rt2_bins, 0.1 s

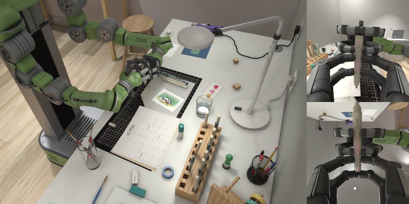R 552 19 242, 6 100 1, -100 6 -5, 9, tips 19 -12 130, 18 13 130, -18 6 130, -18 -6 130. L 553 1 190, 0 -100 1, -100 0 -1, 9, tips 17 12 130, 18 -12 129, -18 -13 129, -18 11 129. Base. Camera 987 -783 973, -30 61 -73, 91 41 -4

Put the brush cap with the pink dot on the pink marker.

0 127 128 128 128 130 128 255 128 124 130 128 133 131 128 134 132 128 122 132 128 128 128 128 128 128 255 128 128 128 128 128 128 128 128 128 128 128 128 128 128 128
